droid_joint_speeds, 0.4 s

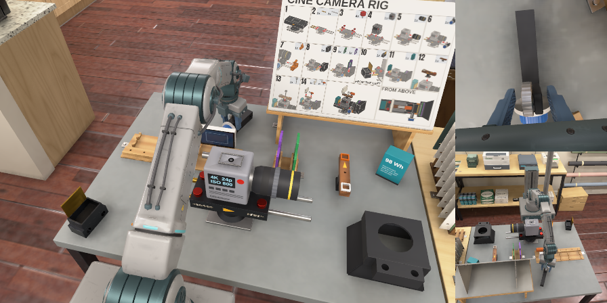R joints -2 57 0 62 -3 54 27, 752 11 48, 13 -5 -99, -39 -92 0, 45. Torso joints 580. Base. Camera -112 -196 795, 68 18 -71, 23 -97 -2

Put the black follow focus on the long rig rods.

[0.00, 0.00, 0.00, 0.01, 0.00, 0.00, 0.00, 1.00, 0.000, 0.000, 0.000, 0.000]
